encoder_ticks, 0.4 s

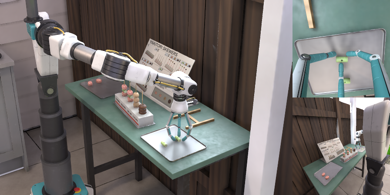R joints 90 69 -116 76 -84 65 -57, 504 -499 19, 0 -1 -100, -47 -88 1, 34, tips 0 -23 199, 20 11 199, -20 11 200. Torso joints 468. Base. Camera -357 -2137 1156, 35 82 -45, 92 -40 -1
3073,2838,728,2909,1093,2786,1401,34,0,-23,199,20,11,199,-20,11,200,468,0,0,2048

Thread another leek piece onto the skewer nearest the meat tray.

3068,2837,728,2908,1093,2779,1401,25,0,-18,199,16,9,199,-15,9,200,468,0,0,2048
